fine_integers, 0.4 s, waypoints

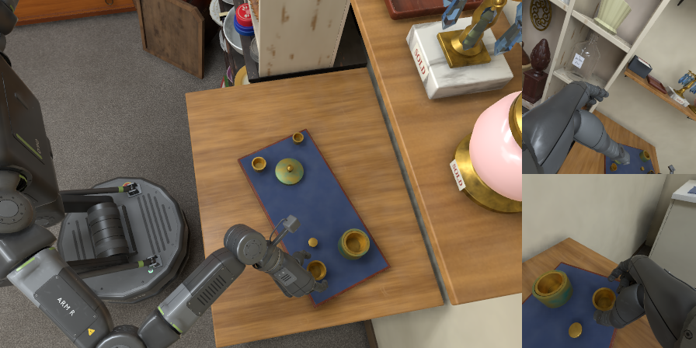R 567 -480 74, 57 9 -82, 16 -99 1, 38, tips 15 11 125, 15 83 125, 6 44 74, -10 40 66, -21 39 60. L 382 155 548, 42 -83 -36, -90 -43 -6, 96, tips 15 12 123, 21 -106 124, 4 -106 125, -13 -107 122, -28 -104 102. Camera 389 -572 1041, 14 35 -93, 93 -36 1
56664,-48044,7395,-29425,-2395,-9392,3758,1513,1055,12458,1508,8272,12541,619,4353,7398,-992,4024,6593,-2096,3869,5969,38246,15458,54812,18481,-12185,13158,9600,1503,1196,12310,2112,-10563,12425,396,-10617,12530,-1257,-10691,12153,-2815,-10436,10223

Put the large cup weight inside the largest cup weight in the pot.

57029,-48046,4953,-29421,-2379,-9422,2434,1514,2123,12458,1508,7245,12542,621,4372,7373,-1003,4034,6551,-2142,3865,5989,38268,15458,54811,18476,-12174,13156,9600,1502,1195,12310,2112,-10563,12425,396,-10616,12531,-1257,-10691,12154,-2815,-10435,10223
